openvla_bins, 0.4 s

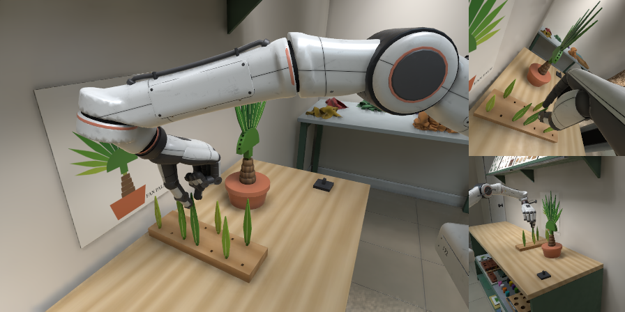R -98 96 642, 10 87 49, 62 -44 65, 1, tips 21 50 177, 22 83 178, 9 62 105, -14 57 94, -30 55 85. Base. Camera 1315, -1 -91 -40

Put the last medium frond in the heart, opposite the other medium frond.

128 136 131 128 128 128 0 128 132 128 129 125 128 128 128 128 128 128 128 128 128 128 128 128 128
